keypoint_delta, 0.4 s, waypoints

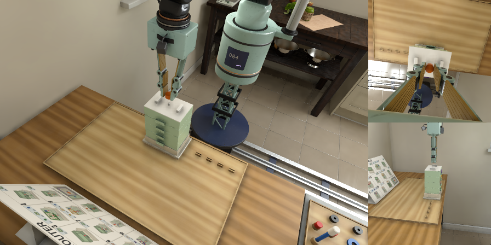R -9 495 601, -1 100 1, -88 -1 47, 25. Base. Camera 784, 6 73 68, 100 -9 0

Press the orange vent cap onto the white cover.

R502520500479499509522500486 B500500500
